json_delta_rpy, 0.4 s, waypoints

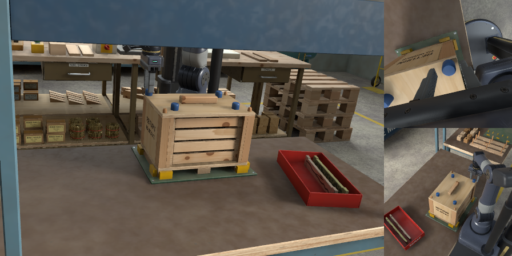R 257 -251 255, 0 0 -100, -100 -1 0, 46. Base. Camera 1649 -642 635, -87 36 -34, 35 93 10

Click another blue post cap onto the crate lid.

{"arm": {"position": {"x": 68.8, "y": 17.3, "z": 28.8}}}
